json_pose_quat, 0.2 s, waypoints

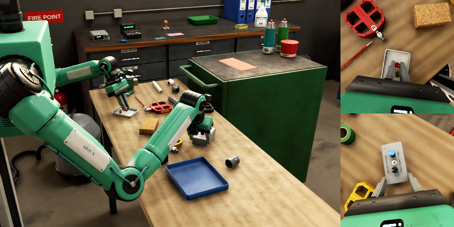R 660 -12 851, 27 33 -90, 77 -64 0, 59. L 415 345 856, 30 -27 -92, -65 -76 1, 14. Base. Camera 264 -1144 1524, 21 88 -43, 97 -24 -1
{"right": {"position": [0.660, -0.012, 0.851], "rotation": [0.093, -0.882, -0.416, -0.198], "gripper": 0.059}, "left": {"position": [0.415, 0.345, 0.856], "rotation": [0.075, 0.918, -0.340, 0.191], "gripper": 0.014}, "base": [0.000, 0.000, 0.000]}

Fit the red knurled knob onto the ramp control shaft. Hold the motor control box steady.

{"right": {"position": [0.660, -0.011, 0.849], "rotation": [0.093, -0.883, -0.416, -0.198], "gripper": 0.050}, "left": {"position": [0.433, 0.327, 0.879], "rotation": [0.077, 0.907, -0.369, 0.188], "gripper": 0.000}}
